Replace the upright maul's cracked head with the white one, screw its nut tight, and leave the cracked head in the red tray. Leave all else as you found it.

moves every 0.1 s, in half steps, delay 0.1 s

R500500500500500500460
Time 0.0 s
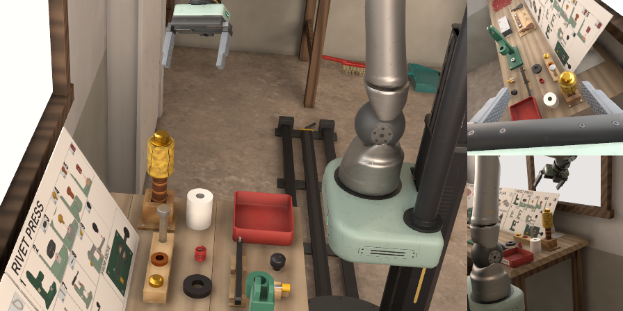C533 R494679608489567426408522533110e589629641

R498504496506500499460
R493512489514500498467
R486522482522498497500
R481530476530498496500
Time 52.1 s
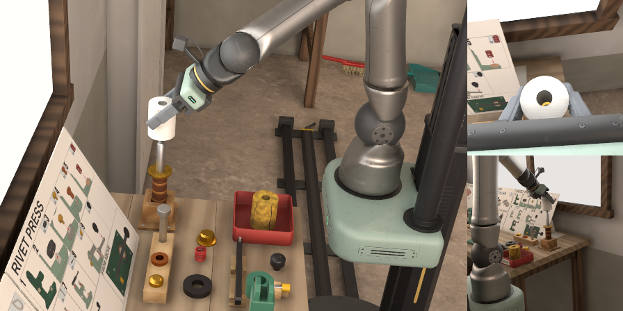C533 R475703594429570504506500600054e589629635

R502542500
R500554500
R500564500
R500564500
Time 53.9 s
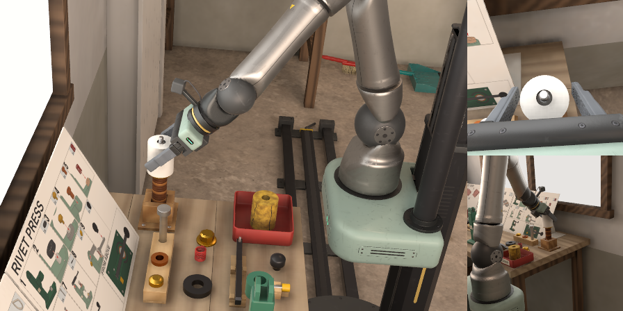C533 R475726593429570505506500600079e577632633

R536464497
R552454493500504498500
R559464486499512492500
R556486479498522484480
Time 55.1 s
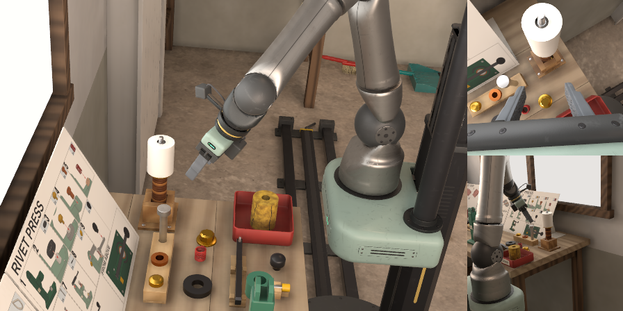C533 R500724581459589521546500589059e578632630

R520536485488528481500
R515538488486528482500
R513540490486528484500
R511544493486528484500
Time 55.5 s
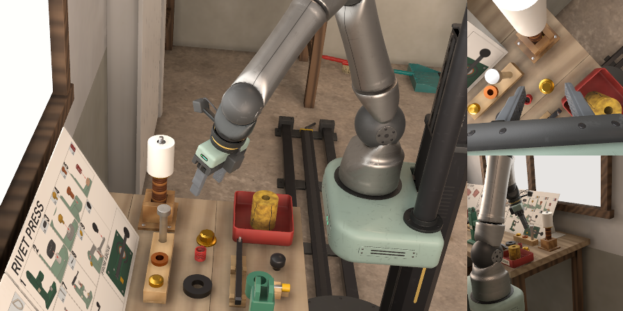C533 R505733577479596519567500575059e570635629

R507546495484528486500
R503548496482528486500
R505548495482530486500
R503546496482528488500
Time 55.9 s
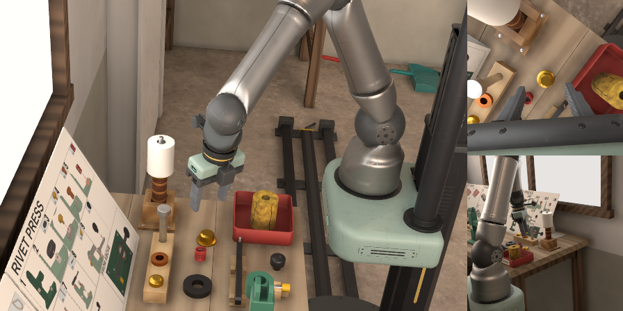C533 R507742576491599512580500561059e562638629

R503538496485522490500
R502530498487518494500
R502516498494510497500
R500504500
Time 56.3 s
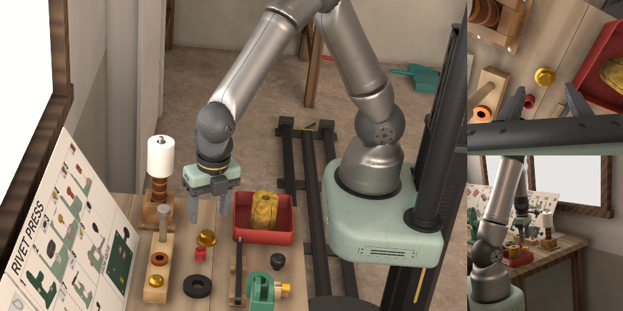C533 R507750575500600501589500545059e557640631

hold
hold
R500512500500500500490
R500526500
R500542500
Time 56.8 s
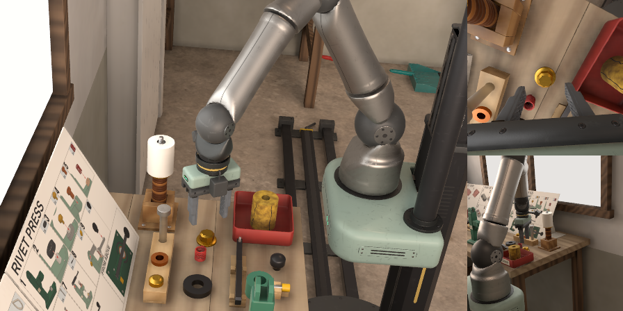C533 R507752575500600500590500544049e556641631

R500550500
R500544500
R500530500
R502514500
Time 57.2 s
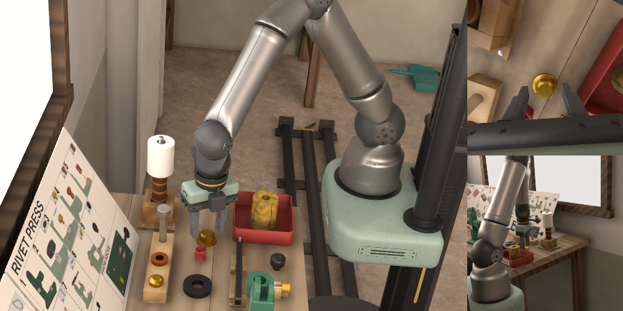C533 R507761575500600500590500544049e551644629

R500504500
hold
R500500500500500500460
R500500500500500500460
R500500500500500500460
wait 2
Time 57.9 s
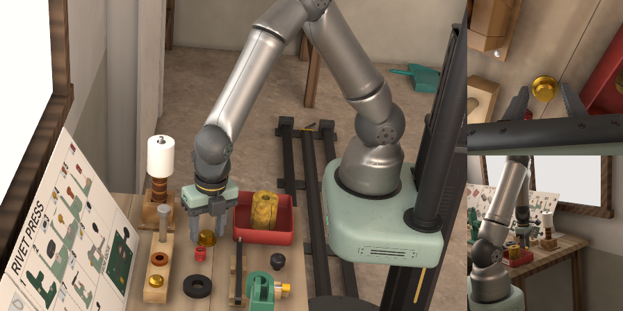C533 R507763575500600500590500544049e550645628

R500500500500500500460
R500500500500500500490
R500500500500500500490
R500500500500500500490
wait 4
R500486500500496500500
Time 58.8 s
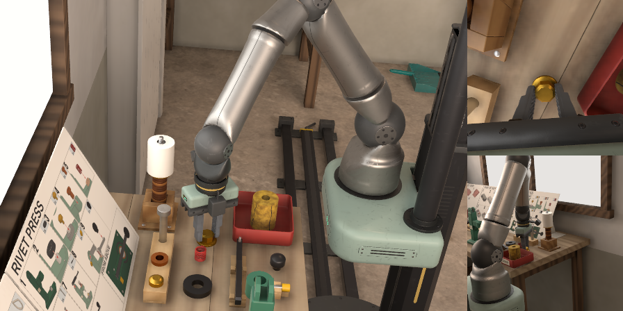C533 R507763575500600500590500544029e550645628

R500470500500490500500
R500442500500482500500
R498418500500474500500
R500400500500468500500
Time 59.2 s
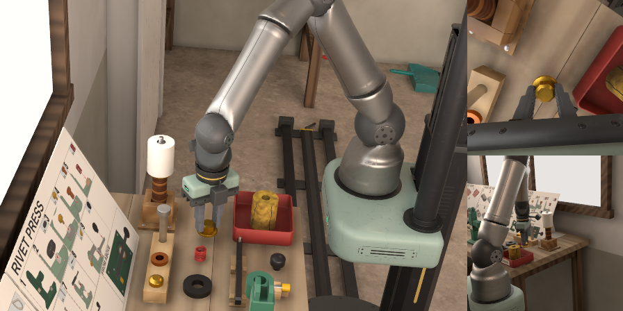C533 R507754575500600500585500553029e553643630

R500394500500466500500
R500392500500466500500
R500390500500466500500
R498392500500466498500
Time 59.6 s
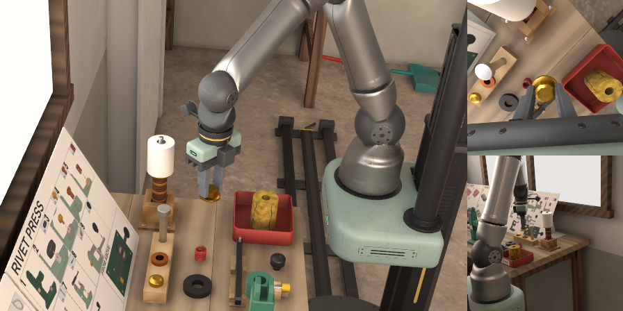C533 R507731576499600500568500573029e564636635

R492396503500464498500
R476416515500464500500
R457440530500464500500
R431470545500464500500
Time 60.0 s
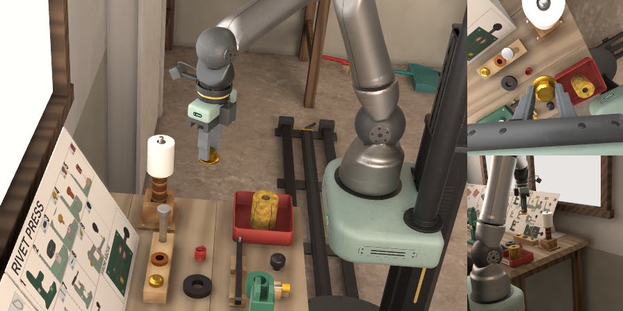C533 R505712577500600500549500587029e570634637

R416492555500464500500
R416504555500468500500
R424504548500472500500
R444502535500480500500
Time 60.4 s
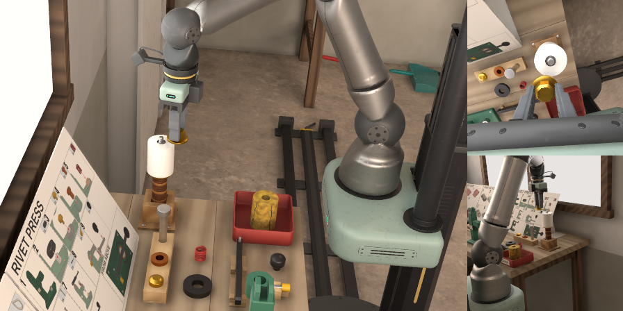C533 R487708589501600500522500598029e560638642

R467502522500488502500
R485500510500494502500
hold
R500500500
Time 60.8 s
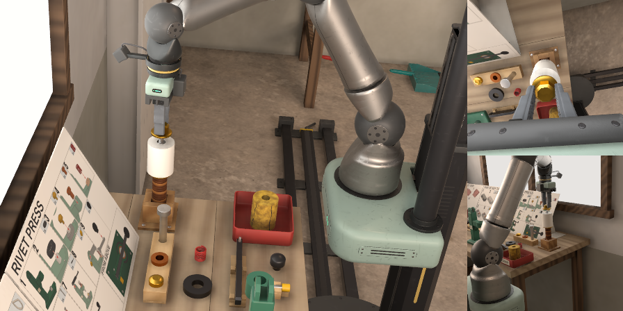C533 R480709593500600500513500599029e555641644

hold
R502500500
R502508500
R502516500
